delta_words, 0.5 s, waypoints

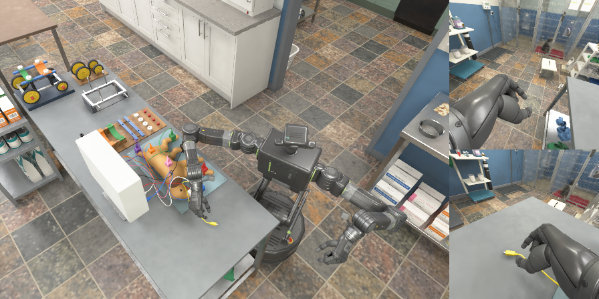R -25 1380 747, 47 86 -18, -35 0 -93, 12, tips 15 28 125, 15 65 125, 6 44 74, -10 40 66, -22 39 59. L 430 1195 476, -66 75 11, 16 0 99, 10, tips 15 -29 124, 15 -65 126, 6 -44 74, -10 -40 66, -21 -39 59. Base. Camera 1446, 3 76 65, 100 -5 0

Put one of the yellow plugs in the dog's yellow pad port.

R right 5 down 16 tipaway 0 open 1t500500500i500500500m500500500r500500500l500500500 L right 0t500500501i501500500m500500500r500500500l501500500 B500500500
